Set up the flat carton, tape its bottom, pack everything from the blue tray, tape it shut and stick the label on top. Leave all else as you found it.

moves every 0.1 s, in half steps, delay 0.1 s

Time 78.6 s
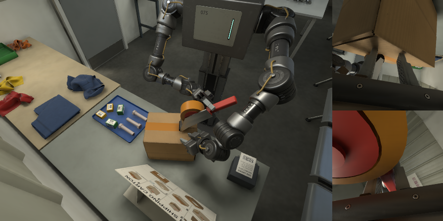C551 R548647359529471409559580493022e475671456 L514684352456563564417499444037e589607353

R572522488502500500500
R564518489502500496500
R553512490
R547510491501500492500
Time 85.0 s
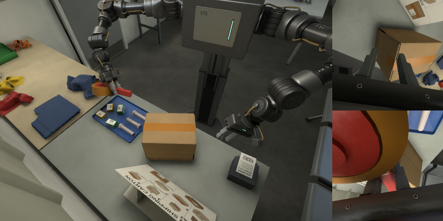C551 R419677425532576443552536578022e413601520 L555663336454589496412456520037e644574352

R396548565531516493500 L581472475441530486500e572502520
R398548566535516490500 L583472475442528482500e566496523
R405544564537514490500 L579472476446526480500
R409540561537514490500 L575474478450524479500
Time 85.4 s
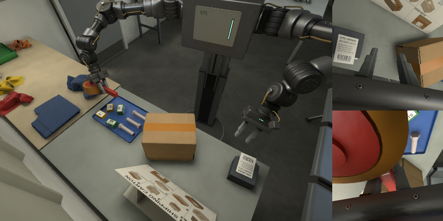C551 R400686436533583455561517577022e412602514 L570657332460587471416477549037e655574356

R435526541527510495500 L552480483465516484500
R472510515 L523492492485506492500e516510504
Le502508498
L502500500500500500500
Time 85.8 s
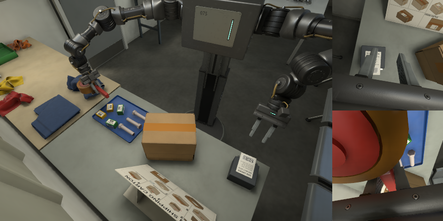C551 R386692445535588468567500574022e412604499 L580653329465582455421500562037e663573359

hold
hold
hold
hold
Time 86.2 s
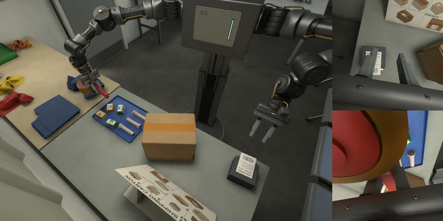C551 R386692445535588468567501574022e412604499 L580653329465582455421500562037e663574359

R500496502 L504502500
R502496502
L504500500
hold
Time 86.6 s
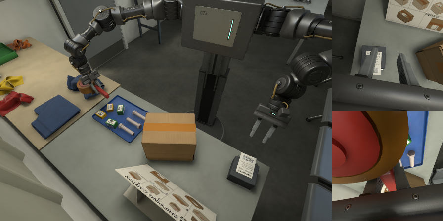C551 R387692445535588468567501574022e412604499 L581653329465582455421500562037e663574359

hold
hold
B506500507
B519500523
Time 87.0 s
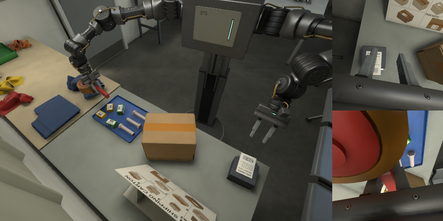C551 R386692445535588468567501574022e412604499 L581653329465582455421500562037e663574359

L502502496 B534501541
R500500486 L501508488 B542502552
R500502480 B542502550
L505506492 B533501538
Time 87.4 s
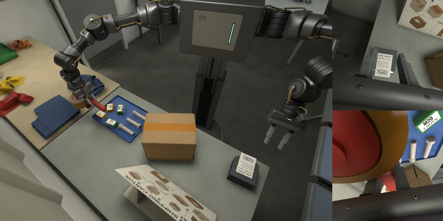C551 R387692410538588472557501582022e406604472 L594653318471582451414500552037e671574358

R501492510 B517500520
L504488523 B511500511
R501490532498502502500 L501484530 B520500516
L502488522 B535501528
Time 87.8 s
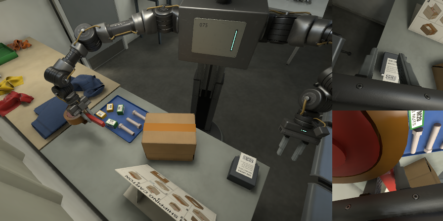C551 R388692390540588476552500585022e404603451 L601654311474582449411500546037e677574358

R501500488 B546502538
L500524462 B550502540
B546502536
B533501525
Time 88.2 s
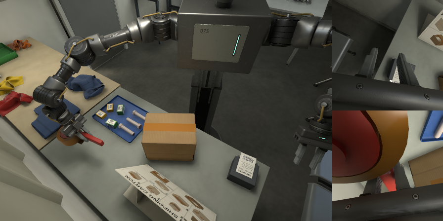C551 R394694347543588482542499591022e402604409 L614655294480583447406500535037e684574351

B517500512
L503482547
hold
R510484553
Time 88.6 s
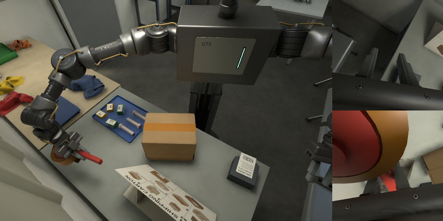C551 R394694337543589483540498592022e400602408 L616655289481583447406500533037e688574352

R520488542498498500500e524510424
R532498518e526510410
R512506485e523508418
Re515504449 L491520449
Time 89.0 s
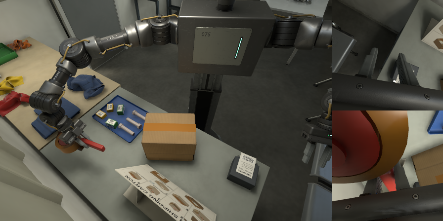C551 R396689350543588479540502592022e400602409 L618650302480580444406500533037e687574352

R491524449
R491512473
R495492508
R508488523 L509488529
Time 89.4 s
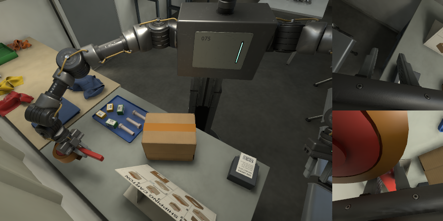C551 R395694339544588483539498592022e402603401 L615655291481583447406500533037e685574349

R512502523e503516492 L509506527e494516497
R507520511500500502500e506530483 L505522513e493530493
R499530490e503530488 L499534490e494530495
R496526477 L494530477e496520498
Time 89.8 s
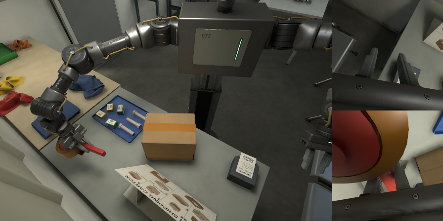C551 R396695345543588481540500592022e402606401 L617656298481581445406500533037e685576350

hold
hold
hold
hold
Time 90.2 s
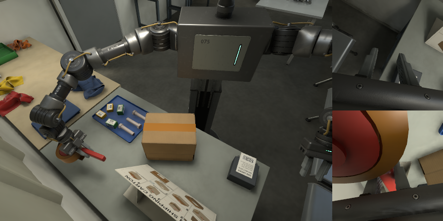C551 R396698341544588483539499592022e403608400 L616659294481582446406500533037e685579349

hold
R495550491500500502500 L499504492
R493598493
R492620499
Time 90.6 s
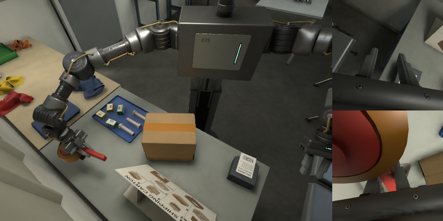C551 R396703342544588482539499592022e403610399 L616659294481582446406500533037e685579349

R490616501500502504500
R492604501
R494588499
R494566497
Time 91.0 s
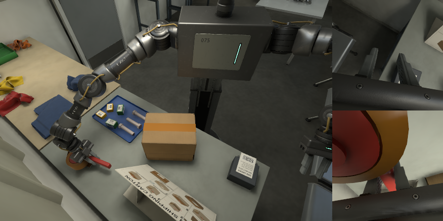C551 R395726342544588482539499592022e413629389 L616658295481582446406500533037e685579349

R496548500500502502533
R496524500
hold
R498502500
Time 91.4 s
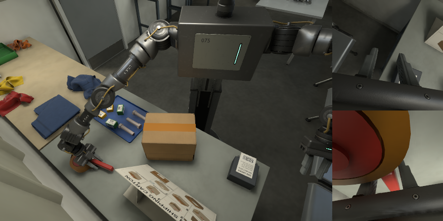C551 R394734342544588481540500592044e422642386 L616658295481582446406500533037e685579349

hold
hold
hold
hold
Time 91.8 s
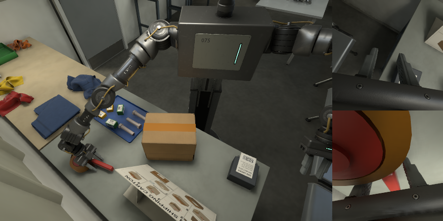C551 R394735341543588481540500592055e422642386 L616658295481582446406500533037e685579349

hold
hold
R479458508 L467496507502496500503
R460416516 L434492513504492498508
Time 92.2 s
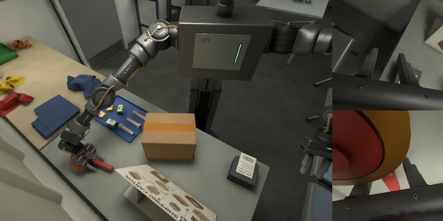C551 R394734342543588481540500592055e422642386 L616658295481582446406500533037e685579349

R452392519496494504500 L416490517504490498500
R464390518489486507500 L412488519504490498505e390452442
R483380510480472514500 L413488521506490499500e387450452
R502368500472460521500 L419488520506490499505
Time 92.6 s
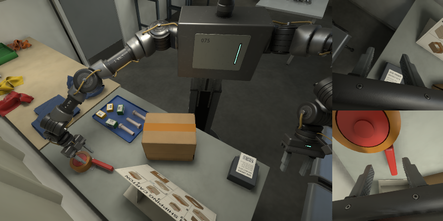C551 R385713345541589479534507594055e410623391 L599656298485584448404500526050e667571338

R511362495467452527500 L421490520504490500500
R515360494465448528500 L420490518504490500505
R517370492469448529500 L417492519506490499500
R521380488471448531500 L416490517504490498505
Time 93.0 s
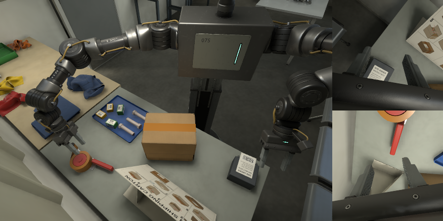C551 R388685344533590470498532595055e398603412 L582654301489586450402499519060e644564330

R534398484470450533500 L416490517504490498500e392474496
R548414481472450533500 L418488517504490500505e399476503
R567430477474450533500 L420488518506490501500
R582446471476450536500 L422490518506490499505
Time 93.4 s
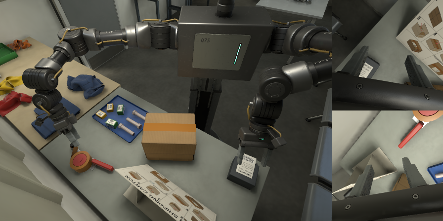C551 R395665340524589462457545578055e396596425 L564652305493587452401499512070e622559328

R597468462476452536500 L420492518504490498500
R607484459478452538500 L418492517504490498505
R617494456480452540500 L415490519504490500500
R621496457482452540500 L418490517504490500505e419494525
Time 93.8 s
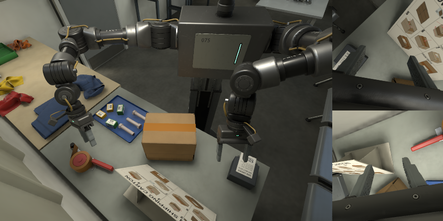C551 R416659333514587454422539549055e396595427 L547650308498589455400499504080e603558330

R625496457484452540500 L420490518506492501500e413482539
R625498457483454542500 L420490518506492499504e415484543
R621500457485454545500 L420488518504490500500e419498540
R615500460487458543500 L424490518504490500500e426510534
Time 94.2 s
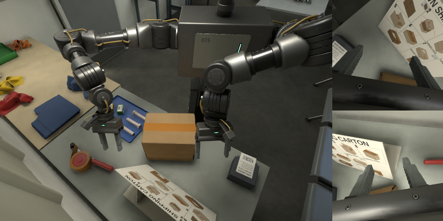C551 R444659324504583445401512511055e400591406 L528648312501591459400500497089e581556339

R575498474493472527500 L451494511e453506523
R529498489
R504498500
hold
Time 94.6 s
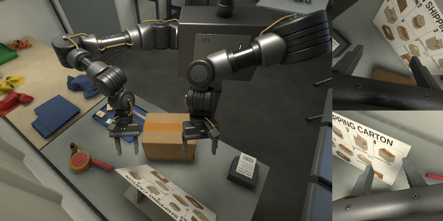C551 R454658320501582443400500499055e405589395 L522648313502592460400500494089e575557342

hold
L500500498
B499500500
B492500496
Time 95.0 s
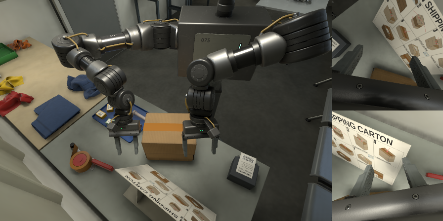C551 R454658321501582443400500499055e405589396 L522647313502591460400500494089e575557341

B479500489
B464501479
R500492516 L500492516 B452501471
B444502468
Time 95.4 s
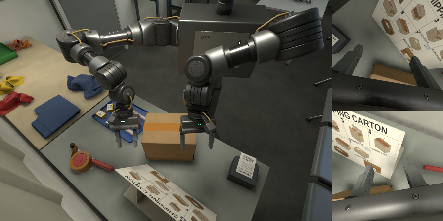C551 R451659337498582443400500503055e405589416 L518648326500592460400500499089e573557354

B439502467
B442502468
R503502494 L503502494 B449502473
B459501478
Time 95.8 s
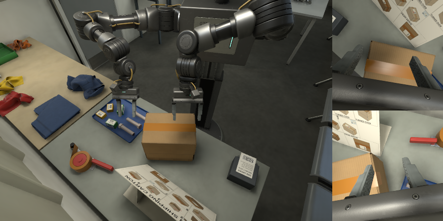C551 R447658370494582443401500512055e407589445 L513647354497591459400500507089e570557372

B474501488
R501502492 L501504492 B488501495
R499504490 L499504490
hold
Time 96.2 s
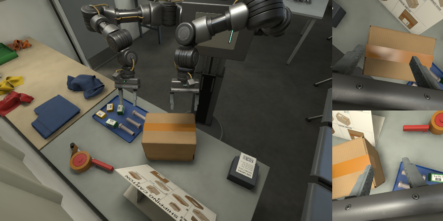C551 R446658384491582443401500515055e410589465 L512647365495591459401500511089e569557383

hold
hold
hold
hold
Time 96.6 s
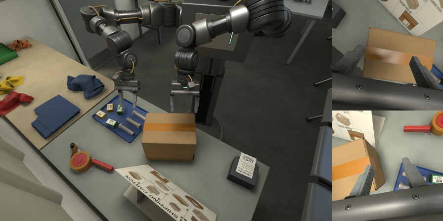C551 R446659382492582443401500515055e410589464 L512647363496592460401500510089e569557383

hold
hold
R503502492499512476495 L510508497506486521500 B500500500
R505504488495524451489 L518512500511472543500
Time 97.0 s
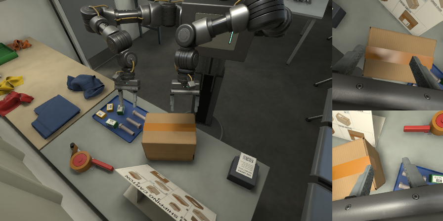C551 R447658382492582443401501515055e410589464 L512647363495591460400499510089e569557383

R505502487497532437500 L526512501516466554500
R508502485499530438488 L526512501519466552500
R506502485503530436500 L526514499523466553500
R504504484507530436494 L522514500527468551500e603546439
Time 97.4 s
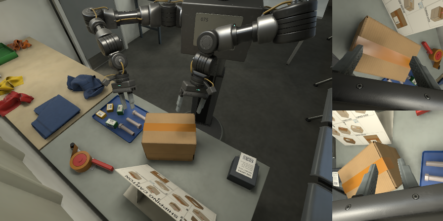C551 R448659379518580442420546538039e407596473 L518650363467588466411459480089e592563366

R501502486511528437500 L522514500529470549500
R503502486515526439495 L524512501531472548500
R505502488517526439500 L526510501535472546500
R505502487521524440494 L528510499539474544500
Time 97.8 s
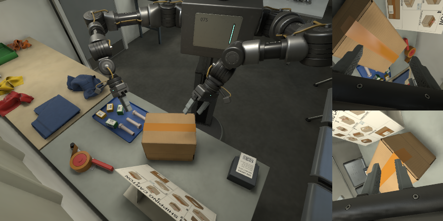C551 R448660376538574444451567555028e407599475 L522653364446580474433440456089e608573358

R505500488525522440500e503512488 L526510501541476545500
R503500488527520440495 L526510501542478543500
R503500488530520443500 L526510501546480541500e616596504
R501502488534518441494 L526510501548482541500e613596514
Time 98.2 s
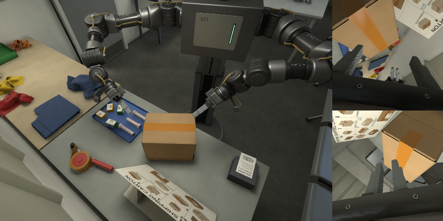C551 R449660373559563449491568573017e407602473 L527655364427566484463441429089e633592354

R503500488536516444500 L526508501550484540500
R503500488538514446497 L528508501552488538500
R503500490540510446500 L528508503554490536500
R501500490542508446494 L528508503555492534500
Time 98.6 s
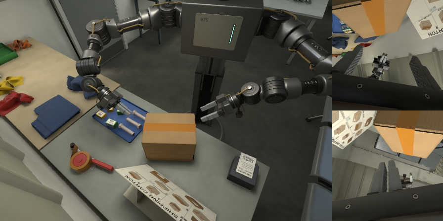C551 R450660371576549457523542588006e409607466 L533657364412547495486464408089e654610358

R501500490546506449500 L528508503557496534500
R501500490545504453500 L528508501553498530500
R501498492529502471500 L518504500534500520500
R500500496511500489500
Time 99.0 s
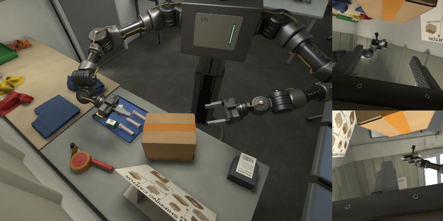C551 R450660369589532467534502594000e413613455 L539658364404526505494498400089e666623366

hold
hold
R500500502
hold
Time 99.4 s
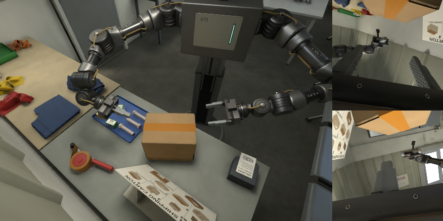C551 R450660369589531468534499594000e415613453 L539658365403524506494500400089e667625367

hold
R502506500e500504502 L500506500e498500498
R500518502e500518502 L500518502e498512498
R500534502e500532500 L500534502e500530498
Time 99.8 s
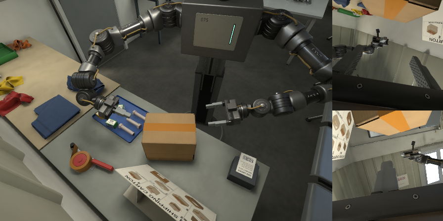C551 R450661369589531468534500594000e414614453 L539659365403524506494500400089e667625367

R500546500e500542498 L500548500e500544500
R500550498e502544498 L500550498e500546502
R500546498e500542498 L500546500e500544500
R500542500e500542500 L500540500e500542500
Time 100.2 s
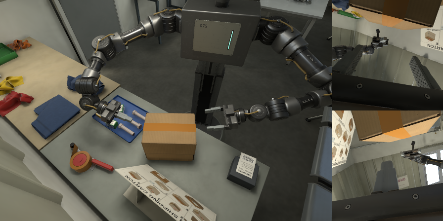C551 R450671369589531468534500594000e415621453 L539669365403524506493500400089e667633367

R500540502e500542500 L500540502e500542500
R500538500e500540500 L500538500e500538500
R500538500e500540500 L500540500e500540500
R500540500e500540500 L500540500e500542500
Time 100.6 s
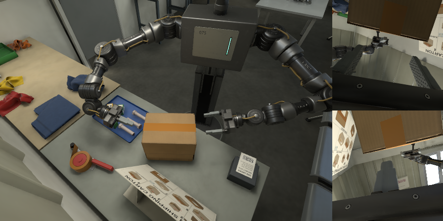C551 R450679369589531468534500594000e415630453 L539677365403524506494500400089e666641367

R500542500e500540500 L500542500e500542500
R500538500e500540500 L500538500e500538500
R500538500e500540500 L500538500e500538500
R500538500e500540502 L502538500e502538500
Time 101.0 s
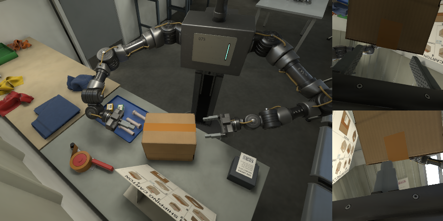C551 R450689369589531467534500594000e415641453 L539686365403524506493500400089e666652367

R500538500e500540502 L502538500e502540500
R500534500e498538502 L500534500e502538498
R502522500e498530504 L500522502e500528498
hold
